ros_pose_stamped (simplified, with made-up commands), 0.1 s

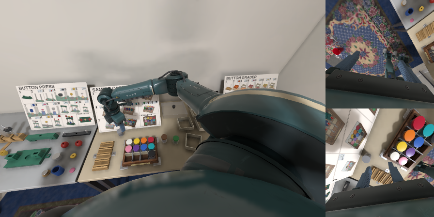R 519 -153 919, 0 0 -100, -100 -9 0, 48. L 373 338 1128, 0 0 -100, 0 -100 0, 110. Base. Head -45 43. Camera 88 -58 1405, 52 -52 -68, -71 -71 0
right_pose: {position: {x: 0.5191, y: -0.1525, z: 0.9185}, orientation: {x: 0.738, y: -0.675, z: -0.002, w: 0.000}}
right_gripper: {position: 0.0481}
left_pose: {position: {x: 0.3731, y: 0.3384, z: 1.1280}, orientation: {x: 1.000, y: 0.001, z: 0.001, w: 0.001}}
left_gripper: {position: 0.1100}
base: {forward: 0.0000, left: 0.0000, turn_left: 0.000}
head: {pan: -0.783, tilt: 0.750}

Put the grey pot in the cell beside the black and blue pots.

right_pose: {position: {x: 0.5191, y: -0.1526, z: 0.9188}, orientation: {x: 0.738, y: -0.674, z: -0.002, w: -0.001}}
left_pose: {position: {x: 0.3729, y: 0.3382, z: 1.1281}, orientation: {x: 1.000, y: 0.001, z: 0.000, w: 0.000}}
base: {forward: 0.0002, left: -0.0002, turn_left: 0.032}
